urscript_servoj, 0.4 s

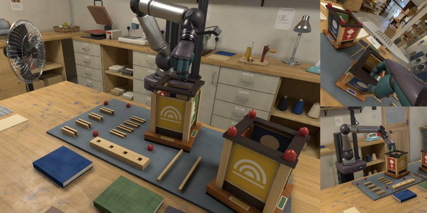R joints 22 31 90 97 -67 69 72, 448 297 236, 1 0 -100, 99 15 1, 20, tips 15 29 124, 23 64 125, 6 64 125, -9 41 57, -21 38 54. Torso joints 615. Base. Camera 1188 608 493, -79 -44 -44, -50 86 5
servoj([0.3798, 0.5395, 1.5700, 1.6968, -1.1660, 1.2058, 1.2606])
rq_move(201)
set_thumb([0.015, 0.029, 0.124])
set_index([0.023, 0.064, 0.125])
set_middle([0.006, 0.064, 0.125])
set_ring([-0.009, 0.041, 0.057])
set_little([-0.021, 0.038, 0.054])
set_torso([0.615])
set_base([0.000, 0.000, 0.0000])

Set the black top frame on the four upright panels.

servoj([0.3893, 0.5417, 1.5688, 1.7173, -1.1760, 1.1795, 1.2717])
rq_move(240)
set_thumb([0.018, 0.054, 0.115])
set_index([0.021, 0.052, 0.120])
set_middle([0.005, 0.052, 0.119])
set_little([-0.020, 0.038, 0.055])
